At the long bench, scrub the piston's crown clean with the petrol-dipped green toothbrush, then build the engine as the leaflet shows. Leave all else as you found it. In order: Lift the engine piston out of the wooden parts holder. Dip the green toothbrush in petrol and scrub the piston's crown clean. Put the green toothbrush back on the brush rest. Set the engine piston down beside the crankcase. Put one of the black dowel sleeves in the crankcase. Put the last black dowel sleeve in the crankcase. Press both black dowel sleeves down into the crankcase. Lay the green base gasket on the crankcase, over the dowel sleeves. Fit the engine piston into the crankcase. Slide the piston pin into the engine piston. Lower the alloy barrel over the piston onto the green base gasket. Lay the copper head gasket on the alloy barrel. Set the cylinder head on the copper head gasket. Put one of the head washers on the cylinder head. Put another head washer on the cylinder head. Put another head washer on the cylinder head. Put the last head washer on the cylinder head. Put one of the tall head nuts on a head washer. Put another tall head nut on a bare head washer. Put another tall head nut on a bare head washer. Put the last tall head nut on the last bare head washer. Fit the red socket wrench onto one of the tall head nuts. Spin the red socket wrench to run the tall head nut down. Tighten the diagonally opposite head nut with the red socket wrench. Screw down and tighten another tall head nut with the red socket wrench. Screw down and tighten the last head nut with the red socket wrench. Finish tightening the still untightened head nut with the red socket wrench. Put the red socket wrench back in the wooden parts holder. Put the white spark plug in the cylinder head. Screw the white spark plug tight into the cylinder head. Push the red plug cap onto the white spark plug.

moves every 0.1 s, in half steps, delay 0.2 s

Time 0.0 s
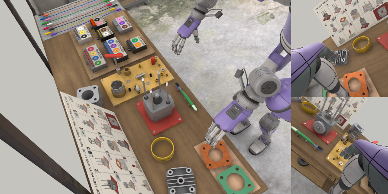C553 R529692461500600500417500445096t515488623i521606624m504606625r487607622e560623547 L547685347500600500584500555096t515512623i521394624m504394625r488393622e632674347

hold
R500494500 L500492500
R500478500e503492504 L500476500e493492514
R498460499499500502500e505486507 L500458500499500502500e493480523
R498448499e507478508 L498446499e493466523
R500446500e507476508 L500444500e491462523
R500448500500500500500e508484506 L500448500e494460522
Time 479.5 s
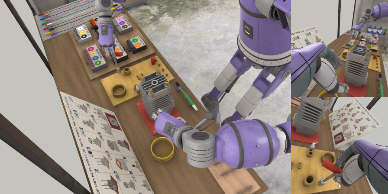C553 R442689454500600496495497400011t515533624i524559625m506560625r489543556e495623525 L506670352514578560591514462049t515485624i524422626m506421625r490459566e593638325

hold
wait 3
R501498498
hold
hold
hold
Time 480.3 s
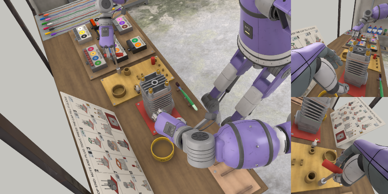C553 R442690454500600497495497400011t515533624i524559625m506560625r489543556e495623524 L506670352514578561591513462049t515485624i524422626m506421625r490459566e593638325

R499504497499500502500t501514496i498493498
R499510497t500512496i499494498m500494497
R501512498t500511497i499495498
R500508500t500509498m500495498
R500504500i499495499m500496498
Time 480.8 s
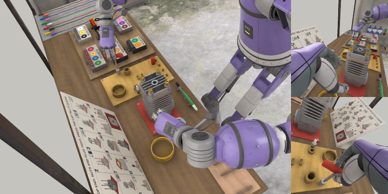C553 R442691453499600497495497400012t515533624i524559625m506560625r489543556e495624524 L506670352514578561591513462049t515485624i524422626m506421625r490459566e593638325

Ri499496499
Rt501508497
Rt501508498
hold
Rm500496499
Ri500497499
R499500502
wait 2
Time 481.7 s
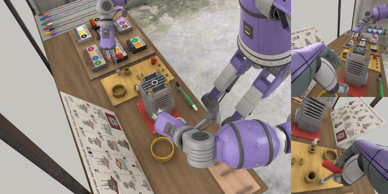C553 R442692453499600497495497400012t515532624i524559625m507560625r489543556e495624524 L506670352514578561591514462049t515485624i524422626m506421625r490459566e593638325

hold
R500502500t500504499i500498499m500498499
Rt499500500i499500500m500499500
Rt500499500i500501500m500501500
Rt500498500i500502500m500502500
Rt500498500i500503500m500503500
Rt500497500i500503500m500503500
Rt500493500i500508500m500508500r500499504
Rr500499505
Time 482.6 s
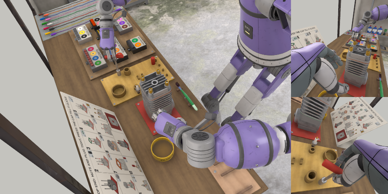C553 R442692454499600497495497400018t514530624i524562625m507563625r489543556e495624524 L506670352514578561591514462049t515485624i524422626m506421625r490459566e593638325

Ri500506500r501499505
Rm499502500r501499505
Rr500499505
Rr500499504
hold
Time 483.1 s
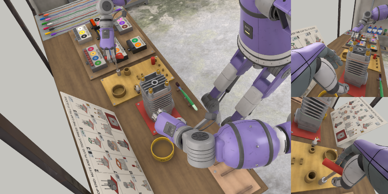C553 R442692454499600497495497400032t514523624i524570625m506570625r490541563e495624524 L506670352514578561591514462049t515485624i524422626m506421625r490459566e593638325

hold
hold
hold
R499484497
R499468497
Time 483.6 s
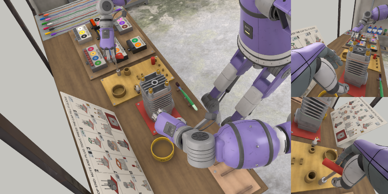C553 R442692454499600497495497400032t514523624i524570625m506570625r490540566e495624524 L506670352514578561591514462049t515485624i524422626m506421625r490459566e593638325

R501462498
R502466496
R499480497
R500494500
hold
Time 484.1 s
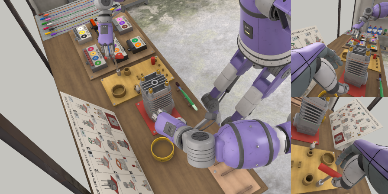C553 R442684453499600497495496400032t514523624i524570625m506570625r490540566e495622525 L506670352514578561591514462049t515485624i524422626m506421625r490459566e593638325

hold
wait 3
R508490497500504500500t501501500
R519480491500506500500t501505499i500498500m500498499r500500499
R537482474500510500500t500502500i500499500m500498500r500500501
R551494454500514500500t500502500m500499500r500499500e506486511
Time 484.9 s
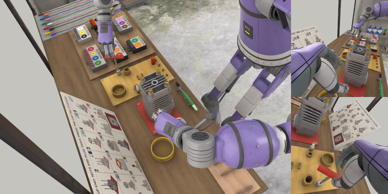C553 R443683452499600497493497400032t515523624i524570625m506570625r490540566e496620527 L506670352514578561591513462049t515485624i524422626m506421625r490459566e593638325

R556520437500518500500t500505499i500498499m500498499r500500498e497492497
R554546427498518499500t501500500i499500500m501500500r500500499e487504479
R554562423498520499500t500504500i500498500m500498500
R551568424498520499500t500498501i500502501m500501501r500500502
R542564435498516499500t500498501i500500501
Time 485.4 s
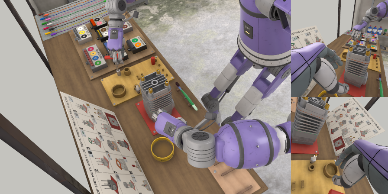C553 R456688437499600497479497402025t515528624i523569625m506568625r490540565e494620524 L506670352514578561591513462049t515485624i524422626m506421625r490459566e593638325

R534558449498514499500r500500501
R523546466498512499500t500498500i500499500
R512530481498508499500
R504516491
hold
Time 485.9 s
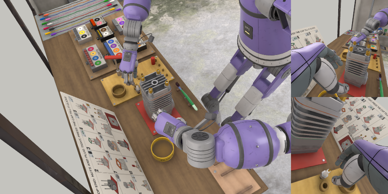C553 R466703423499600496466496406027t515526625i523568626m506569625r490540566e490628515 L506670352514578560591513462049t515485624i524422626m506421625r490459566e593638325

hold
hold
R507514499499502502500
R512530496
R512542496500502500500
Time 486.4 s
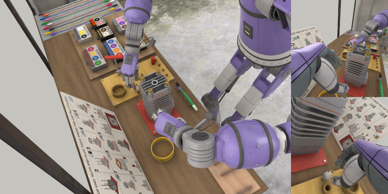C553 R466705422498600495465495406028t515525624i523568626m506569625r490540566e491629514 L506670352514578561591514462049t515485624i524422626m506421625r490459566e593638325

R507544499
R504540500
R500530500
R500516500
hold
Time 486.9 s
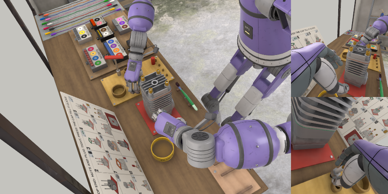C553 R468715422499600495464495407028t515525624i523568626m506569625r490540566e491635512 L506670352514578560591513462049t515485624i524422626m506421625r490459566e593638325

hold
R500500500
Rt500503500i500497500m500497500
Rt500505500i500494500m500495500
Rt500505500m500495500
Rt500505500i500494500m500495500
Rt500504500i500494500m500495500
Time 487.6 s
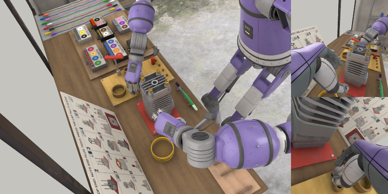C553 R468716422498600495464495407021t515529624i524564626m506565625r490540566e491636512 L506670352514578561591514462049t515485624i524422626m506421625r490459566e593638325

Rt500499500i500499500m500495500
Rt500502499i500497499m500499499
Rt501510497i499495498m500498498r500500499
Rt501516496i499492498m500496498r500500497
hold
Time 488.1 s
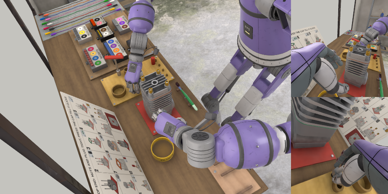C553 R468716422498600495464495407017t515529625i524561626m506561625r490540566e491636512 L506670352514578561591514462049t515485624i524422626m506421625r490459566e593638325

Rt502512497r500500497
Ri498491497r500500497
R500498500t503511497
R500486500r500500497
R500472500
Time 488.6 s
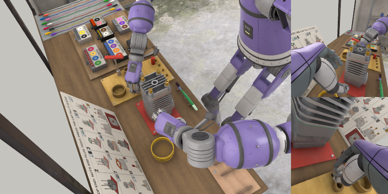C553 R468716422498600495464495407014t514532624i524561626m506561625r490540562e491636512 L506670352514578561591514462049t515485624i524422626m506421625r490459566e593638325

R500460500500496500500r500501497e493468506
R501452498500488500500
R501438498500478500500
R502430496503470499500r500501498
R502424494502464501500t504513496
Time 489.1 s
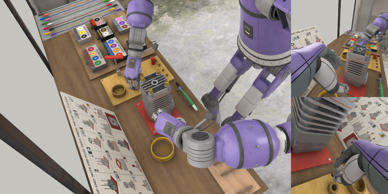C553 R468706422499600495470495405014t514532624i524561626m506560625r490541558e490627514 L506670352514578561591514462049t515485624i524422626m506421625r490459566e593638325

R505424493500464500500t504514496i498490497m500495498r500501499
R508424490501464498500t504516495i498489496m500494497r500501499
R512422488501462498500t503517494
R516422483498462499500
R518428477498464499500
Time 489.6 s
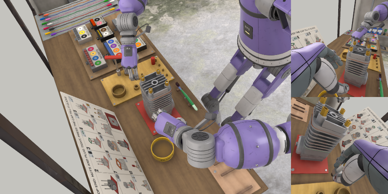C553 R470686420500600496502496400013t515532624i524561626m507560625r490543556e489618513 L506670352514578561591513462049t515485624i524422626m506421625r490459566e593638325

R523432471500464500500e488476467
R529438467503464499500
R534444460500464500500
R539454453500464500500
R542466450500464500500t503511497i498491497m499497499
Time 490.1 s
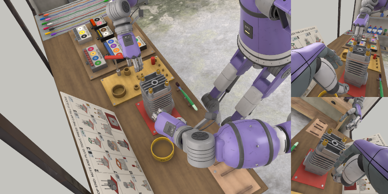C553 R476667413501600496536496407013t515532624i524561626m507560624r490543555e486613505 L506670352514578560591514462049t515485624i524422626m506421625r490459566e593638325

R549478444501464498500e487492427
R549494444501466498500e490498429
R546504446500466500500e494506426
R531516461500474500500t504513497i498490497e499512445
R518522477500482500500t503512497i498491497
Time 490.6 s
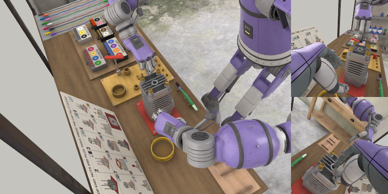C553 R488661399503600497565496424014t515532624i524561626m506560625r490543555e483613487 L506670352514578561591513462049t515485624i524422626m506421625r490459566e593638325

R508516492498490499500t503513496i498490497
hold
hold
R498500499502500496500
R494502498500500494500t503511496
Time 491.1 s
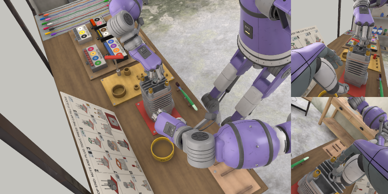C553 R492664394504600497573495432013t515532624i524562626m506560625r490543555e483615482 L506670352514578561591513462049t515485624i524422626m506421625r490459566e593638325

R494504498
R498504499501500498500
R500504500
R500504500
R500504500
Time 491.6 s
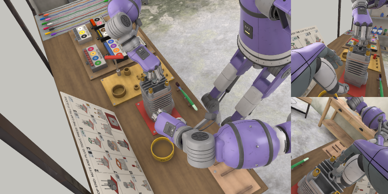C553 R491665394507600497573493432014t515531624i524561626m506559625r490543555e483616481 L506670352514578561591513462049t515485624i524422626m506421625r490459566e593638325

R500506500
hold
hold
Rt502512497m501498499
hold
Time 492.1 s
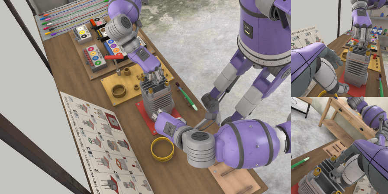C553 R491666394507600497573493432014t515531624i524561626m506559625r490543555e483617481 L506670352514578561591514462049t515485624i524422626m506421625r490459566e593638325

hold
R500502500
R500506500
R500508500
R500508500500504500500
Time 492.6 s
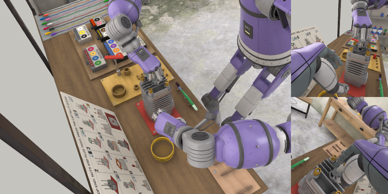C553 R491666394507600497573493432014t515531624i524561626m507560625r490543555e483617481 L506670352514578561591514462049t515485624i524422626m506421625r490459566e593638325

R500506500500520500500
R499502502500540500500
R499500502500560500500e500472552
R499502502500578500500e502446553
R499500502500578500500t504513496
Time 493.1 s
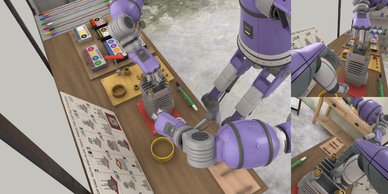C553 R491668394506600496557493418014t514531624i524560626m507560624r490543555e483615488 L506670352514578561591514462049t515485624i524422626m506421625r490459566e593638325

R499500502500570500500t505515496i498489496m499497499
R499502502500564500500t505516496m499496499
R501502503500564500500t505517495i497488496e502490512
R501502503500572500500i497487495e497534507
R499502502500580500500
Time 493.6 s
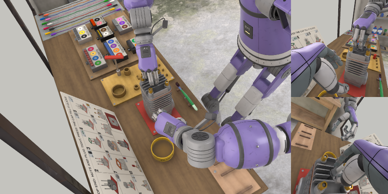C553 R491668395502600494496494400013t515532624i525561626m506559625r490543555e484603494 L506670352514578561591514462049t515485624i524422626m506421625r490459566e593638325

R499502502498588499500
R500500500500598500500
R500500500500604500500e497510408
R500500500499606502500
R499500502502606501500e514510387
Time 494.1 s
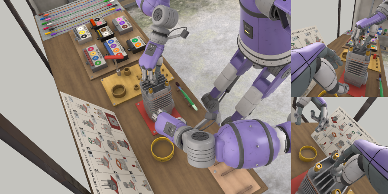C553 R491668395497600493426494434012t515533624i525561626m506559625r490543555e483610482 L506670352514578560591513462049t515485624i524422626m506421625r490459566e593638325

R502502501502608501500e525482383
R502502501502608501500e536448383
R502500501502606501500e544436393
R499500502503606499500e552440407
R499500502503606499500e551460419
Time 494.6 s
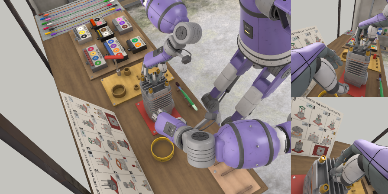C553 R492668395493600498403493524012t516532624i525561626m506558624r490543555e490603453 L506670352514578561591513462049t515485624i524422626m506421625r490459566e593639325

R500500500502594501500e531508446
R500500500500572500500t503517494m500499499e510544472
R499500502500542500500
R500500504500518500500
hold
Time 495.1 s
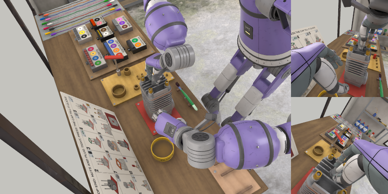C553 R492668395494600505451493587012t515531624i524560625m506558624r490543555e497603440 L506670352514578561591513462049t515485624i524422626m506421625r490459566e593638325

hold
hold
R498500504501498498500t502509498i498494498m501500500
R498500504501496498500t500501500i500501500m500501500
R500500504501494498500t500499500
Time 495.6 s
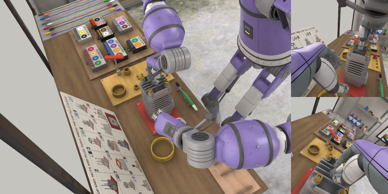C553 R492668395494600505454493589013t515531624i524560625m506558624r490543555e497604440 L506670352514578561591514462049t515485624i524422626m506421625r490459566e593638325

R501500503501492498500t500499500i500502500m499502500
R500502500501478498500t500499499i500502500m500503500
R500502500501458498500t500499499i500503500m500503500e495478513
R500500500501432498500t500496500i500506500m500506501r500499504
R499500502503410497500m500506501r500499505
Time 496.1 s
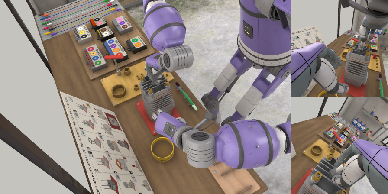C553 R492668395493600505440492579019t515527624i524563626m506561624r490543555e496601442 L506670352514578561591513462049t515485624i524422626m506421625r490459566e593638325

R500500500503400497500t500499500r500499506e478466554
R498500499503400499500m501503501r500499505
R498498499503400499500r500499505e476468574
R500500500503398497500r500499504
R500500500502398496500e475484598
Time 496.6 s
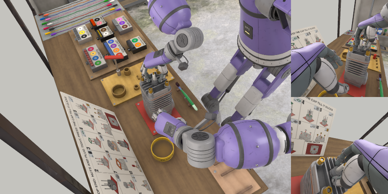C553 R492668395492600501400492502027t515525624i524568626m506568625r490541564e491593456 L506670352514578561591514462049t515485624i524422626m506421625r490459566e593638325

R500500500502398496500
R500498500501400498500e487492600
R497498501501402498500
R497500501502406496500e500488569
R497504501502416496500
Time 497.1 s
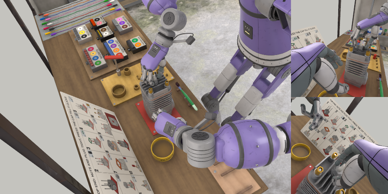C553 R492668395495600498442495419027t516525624i524568626m507568626r490540566e486590481 L506669352513579560591514462049t515485624i524422626m506421625r490459566e593638325

R498500499499428497500e514460508 Le501500498
R499498497499444497500
R495496496498458499500e507482494
R495496496500462500500e485538520
R498502499500460500500
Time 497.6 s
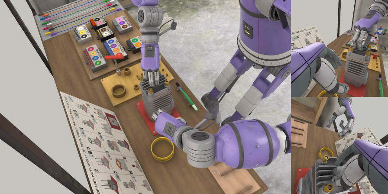C553 R492668395498600496498496400027t515525624i524568626m507568626r490540566e489582485 L506670352514578561591514462049t515485624i524422626m506421625r490459566e593638325

R499502502500452500500e474598526
R500500500501436498500e476620516
R499500502501424498500e484616491
R499500502500414500500
R500502500500404500500
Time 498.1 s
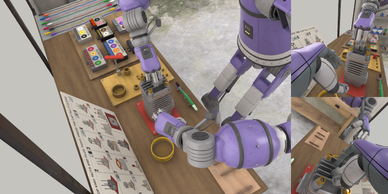C553 R492668395501600497547496412027t515525624i524568626m507568626r490540566e483608489 L506670352514578560591513462049t515485624i524422626m506421625r490459566e593638325

R501500498500400500500
R501500498500398500500e512512397
R501498498500414500500
R500498500502440501500
R499500502502466501500
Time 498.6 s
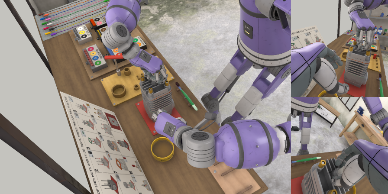C553 R492668395505600498598495479027t515525624i524568626m507568626r490540566e485616467 L506670352514578560591513462049t515485624i524422626m506421625r490459566e593638325

R498500499501488503500
hold
R500500500
hold
R500500500500500500500i499498500m500498500
